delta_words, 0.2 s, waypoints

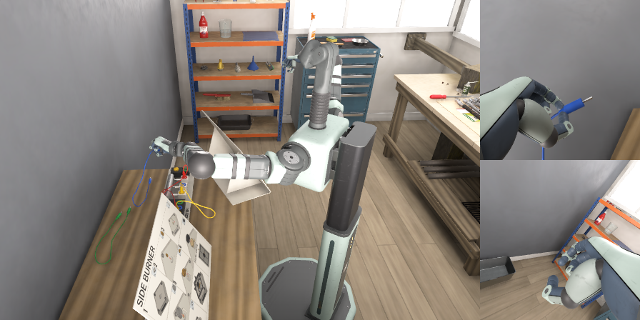R 258 659 1920, -41 91 -3, -56 -22 80, 11, tips 15 23 91, 15 56 92, 5 37 62, -9 33 55. L -380 786 1269, -70 68 20, 59 72 -38, 0, tips 13 -30 90, 16 -43 91, 6 -38 53, -9 -36 47. Base. Camera 1839, 0 55 84, 100 1 0

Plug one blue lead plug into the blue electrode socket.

R away 1 tipaway 0 open 1t500500500i500500500m500500500r500500500 L right 87 down 20 near 27 tipnear 26 cw 16 tipleft 21 open 1t503487493i503512492m500500500r500501500 B500500500
